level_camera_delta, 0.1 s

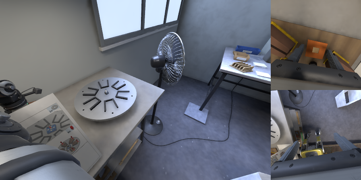R 289 66 141, 0 100 0, 88 0 -47, 110. L -498 444 282, 0 100 0, 79 0 -61, 72. Base. Head 28 41. Camera 1352, 0 65 76, 100 0 0

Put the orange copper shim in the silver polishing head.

R500500500 L500500501500500500495 B500500500 E500500
